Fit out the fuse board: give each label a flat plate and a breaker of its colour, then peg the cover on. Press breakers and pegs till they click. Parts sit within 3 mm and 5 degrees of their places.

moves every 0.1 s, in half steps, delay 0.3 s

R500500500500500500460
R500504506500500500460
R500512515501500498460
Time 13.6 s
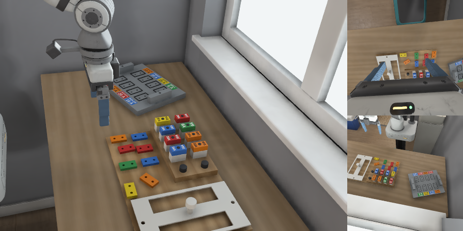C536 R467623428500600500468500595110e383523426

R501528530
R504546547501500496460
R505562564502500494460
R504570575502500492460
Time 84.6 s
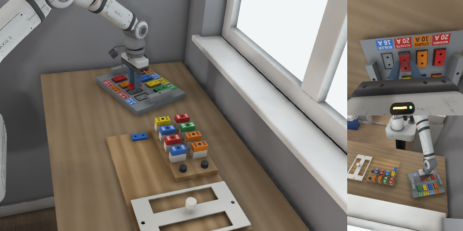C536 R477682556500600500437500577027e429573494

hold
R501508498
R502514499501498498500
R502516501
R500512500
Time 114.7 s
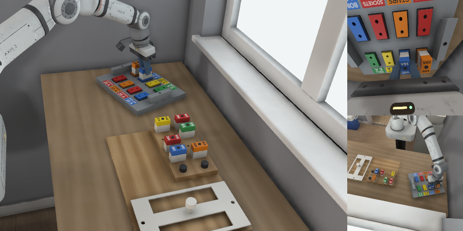C536 R487679580515598512437500577023e429588502

R500538500
R500518500
R500506500
R498500499
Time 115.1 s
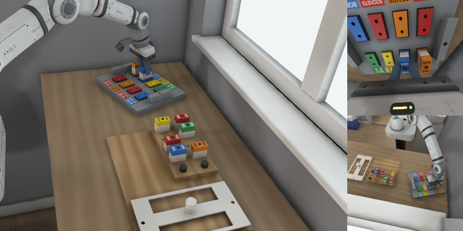C536 R487679580516598513437500577023e429588502

R498498499
R498496499
R498494499
hold
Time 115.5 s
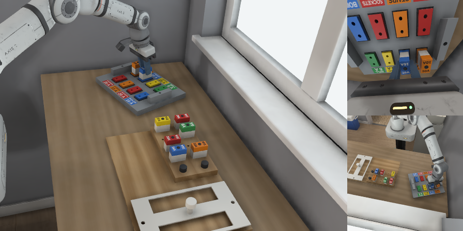C536 R487679580515598513437500577023e428587502

hold
R498494499500500500512
hold
hold
R501500498
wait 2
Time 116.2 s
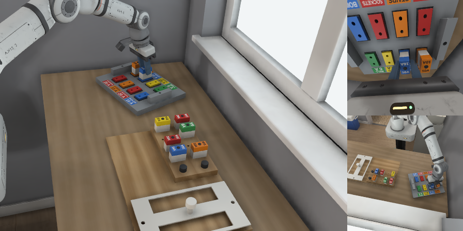C536 R487678580515598513437500577031e428586502

hold
R498488499
R498472499
R499446498
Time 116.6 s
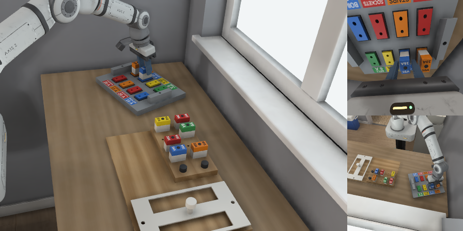C536 R487678580515598513437500577035e428586502

R502426492
R506408479
R508406461
R511420436498506501500
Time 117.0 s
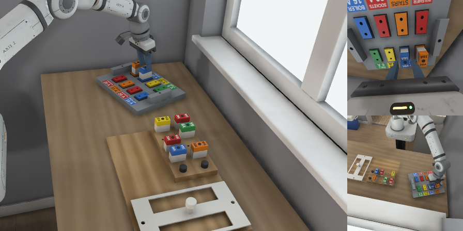C536 R487670580515598513437500577035e428583501

R517444415498512501500
R522470402499514502500
R523488396500514500500
R522502394500514500500
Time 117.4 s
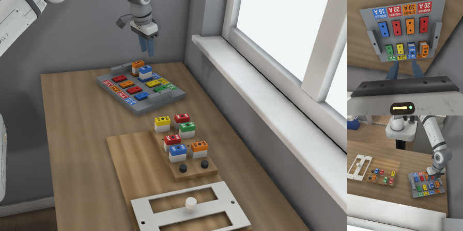C536 R489652569515598512439500579035e426570493

R522510394498514501500
R523512392498514501500
R523510392499512502500
R522510394500512500500
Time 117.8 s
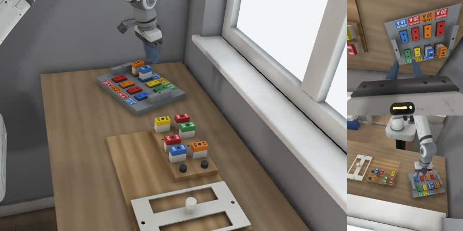C536 R494650547516598510447500585035e426557480

R522510394498514499500
R522510394498514501500
R524512394499512502500
R523522398500512500500
